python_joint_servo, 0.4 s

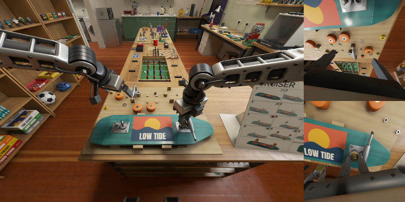R joints 105 40 -114 119 -87 72 49, 372 -138 105, 0 0 -100, 44 -90 0, 23. L joints 121 44 -126 117 -101 52 -121, 479 151 169, 44 -14 -88, 31 95 0, 110. Torso joints 453. Base. Head 0 45. Camera 121 0 469, 71 0 -71, 0 -100 0
right.servo_j([1.831, 0.697, -1.986, 2.071, -1.514, 1.261, 0.864])
right.gripper.move(0.023)
left.servo_j([2.108, 0.762, -2.192, 2.047, -1.764, 0.901, -2.118])
left.gripper.move(0.110)
torso.move(0.453)
base.move(0.000, 0.000, 0.000)
head.move(-0.002, 0.786)

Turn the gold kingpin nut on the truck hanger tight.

right.servo_j([1.824, 0.699, -1.978, 2.071, -1.517, 1.267, 0.686])
right.gripper.move(0.000)
left.servo_j([2.109, 0.762, -2.191, 2.047, -1.763, 0.902, -2.119])
head.move(-0.004, 0.784)
